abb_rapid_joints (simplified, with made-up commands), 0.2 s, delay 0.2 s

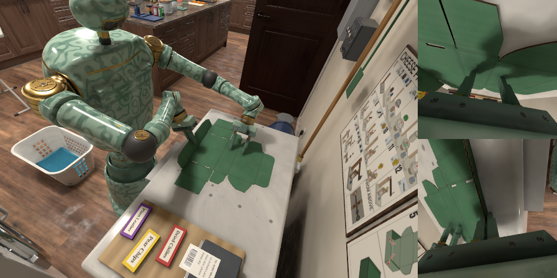R joints 89 3 -99 113 89 -119 61, 406 50 38, 49 0 -87, -87 -1 -49, 3. L joints 69 29 -58 64 123 -89 -41, 599 126 18, -1 -64 -76, 100 -1 0, 50. Torso joints 283. Base. Camera 696 -494 656, -26 67 -70, 90 42 7
T_ROB_R: MoveAbsJ [88.8,2.7,-99.1,113.2,89.3,-118.7,60.9], v10, fine, tool0;
T_ROB_R: g_MoveTo 2.5;
T_ROB_L: MoveAbsJ [69.5,28.8,-58.1,64.1,122.6,-89.2,-41.3], v10, fine, tool0;
T_ROB_L: g_MoveTo 49.6;
Set_torso [283.3];
Set_base [0.0,0.0,0.0];

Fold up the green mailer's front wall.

T_ROB_R: MoveAbsJ [94.5,4.0,-95.0,114.8,95.4,-119.1,59.2], v150, fine, tool0;
T_ROB_R: g_MoveTo 0.2;
T_ROB_L: MoveAbsJ [69.4,28.4,-58.4,63.2,122.0,-89.1,-41.5], v30, fine, tool0;
T_ROB_L: g_MoveTo 50.4;
